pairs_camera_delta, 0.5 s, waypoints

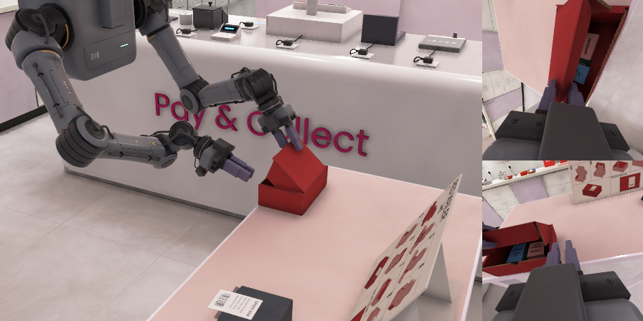R 16 35 1538, 83 50 -24, -46 39 -80, 14. L 148 -35 1644, 48 86 14, -75 33 57, 28. Base. Camera 795, 1 -90 -43

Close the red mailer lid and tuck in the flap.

R: position x=+0 y=-1 z=+2 rotation rx=+0.0 ry=+0.1 rz=+0.0 | L: position x=-14 y=+23 z=+18 rotation rx=-7.6 ry=+6.7 rz=-13.7 grip=-1 | base forward=+0 left=+0 turn_left=+0.0
